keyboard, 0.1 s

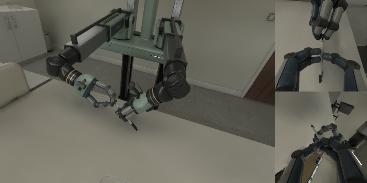R -55 355 437, 89 36 -28, 45 -78 43, 0, tips 0 -8 145, 12 8 147, -12 3 145. L -17 393 429, -67 71 22, 31 0 95, 2, tips 0 11 130, 12 -8 131, -12 -8 131. Camera 502, 7 56 83, 99 -13 0

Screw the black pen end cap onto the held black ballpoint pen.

R> f1 w1 L> x2
